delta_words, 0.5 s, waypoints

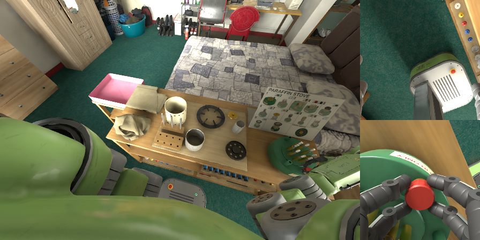R 689 689 112, 0 100 0, -69 0 -72, 17, tips 18 -17 146, 18 16 146, -18 17 146, -18 -18 146. L -496 731 118, 0 100 0, 70 0 71, 126, tips 18 74 147, 18 -74 147, -18 -74 147, -18 74 147. Base. Camera 790, 0 85 53, 100 0 0

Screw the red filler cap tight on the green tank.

R away 1 cw 10 close 17t500504499i500493498m500493498r500507498 L right 0 tipaway 0 B500500500
